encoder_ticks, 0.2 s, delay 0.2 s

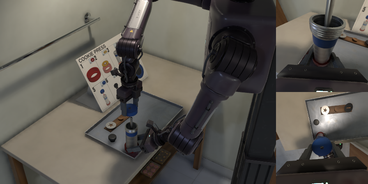R joints 95 16 -124 100 -57 -1 -159, 414 -58 210, 0 0 -100, -47 -88 0, 64. L joints 21 4 -111 55 58 -42 -118, 402 -38 26, 85 -11 -51, -12 -99 1, 62. Torso joints 916. Base. Camera 183 1030 1082, 15 -80 -58, -98 -18 0
3126,2231,639,3189,1395,2032,235,64,2289,2098,785,2674,2708,1570,701,62,916,0,0,2048

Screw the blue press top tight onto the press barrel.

3151,2165,594,3188,1445,2051,94,54,2287,2095,785,2667,2705,1571,703,52,917,0,0,2048
